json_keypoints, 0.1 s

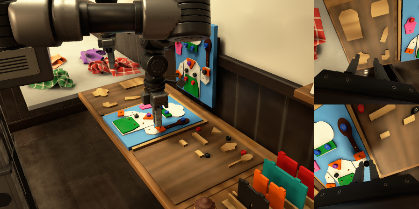R 420 -136 70, 0 0 -100, -3 -100 0, 16. L 365 262 149, 0 0 -100, -28 -96 0, 41. Base. Camera 152 -964 607, 27 83 -48, 94 -34 -6
{"right": {"points": [419.8, -135.3, 189.6, 420.2, -118.2, 69.5, 419.0, -153.7, 69.7]}, "left": {"points": [364.9, 261.6, 269.2, 356.1, 232.9, 149.1, 373.3, 291.1, 149.3]}, "base": [0.0, 0.0, 0.000]}

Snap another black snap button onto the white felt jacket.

{"right": {"points": [400.9, -81.0, 185.0, 401.1, -71.0, 65.0, 400.5, -91.4, 65.0]}, "left": {"points": [365.3, 261.9, 268.7, 356.5, 233.1, 148.6, 373.6, 291.2, 148.8]}, "base": [-0.1, 0.0, 0.000]}
